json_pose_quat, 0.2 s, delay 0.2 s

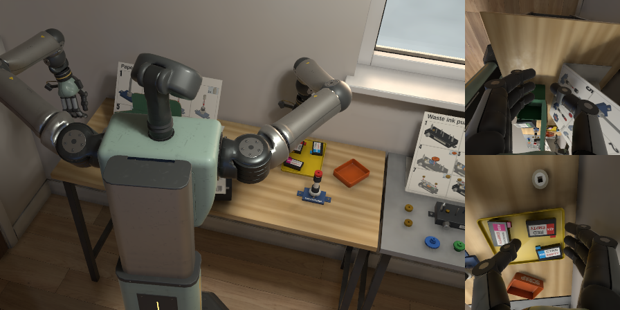R 599 -409 81, 1 -1 -100, 97 -23 1, 71, tips 0 -45 145, 23 43 147, 0 43 146, -23 44 147. L 512 407 185, -5 -26 -97, 98 -18 0, 24, tips 0 22 145, 23 -20 146, 0 -20 146, -23 -20 146. Base. Camera -951 -254 1430, 72 5 -69, 9 -100 2
{"right": {"position": [0.599, -0.409, 0.081], "rotation": [0.007, 0.785, 0.620, 0.003], "gripper": 0.071, "thumb": [0.000, -0.045, 0.145], "index": [0.023, 0.043, 0.147], "middle": [0.000, 0.043, 0.146], "ring": [-0.023, 0.044, 0.147]}, "left": {"position": [0.512, 0.407, 0.185], "rotation": [0.084, 0.762, 0.634, -0.102], "gripper": 0.024, "thumb": [0.000, 0.022, 0.145], "index": [0.023, -0.020, 0.146], "middle": [0.000, -0.020, 0.146], "ring": [-0.023, -0.020, 0.146]}, "base": [0.000, 0.000, 0.000]}

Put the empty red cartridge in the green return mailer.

{"right": {"position": [0.598, -0.409, 0.043], "rotation": [0.007, 0.784, 0.620, 0.003], "thumb": [0.000, -0.046, 0.145], "index": [0.023, 0.044, 0.147], "middle": [0.000, 0.044, 0.146]}, "left": {"position": [0.513, 0.407, 0.185], "index": [0.023, -0.020, 0.147], "middle": [0.000, -0.020, 0.147], "ring": [-0.023, -0.020, 0.147]}}
